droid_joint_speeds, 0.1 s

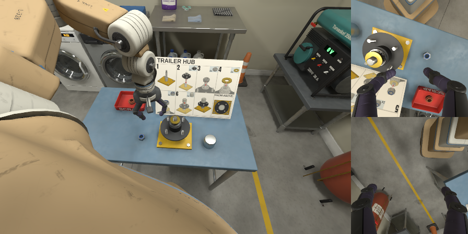R joints -12 131 18 117 -69 35 45, 298 -434 335, 0 0 -100, 0 100 0, 126, tips 0 -74 146, 0 74 147. L joints 113 51 -117 133 -73 3 130, 288 311 186, 1 0 -100, -78 62 -1, 55, tips 0 36 146, 0 -35 146. Torso joints 568. Base. Head 36 54. Camera 74 42 629, 48 34 -81, 58 -81 0

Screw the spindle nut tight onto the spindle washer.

[-0.01, 0.00, 0.00, -0.01, 0.00, 0.00, 0.00, 0.00, 0.000, 0.000, 0.000, 0.000, 0.000, 0.000, -0.48, 0.61, -0.31, 0.06, 0.16, -0.74, -0.58, 0.56, 0.000, 0.000, 0.000, 0.000, 0.000, 0.000, 0.000, 0.000, 0.000, 0.00, 0.00, 0.00]
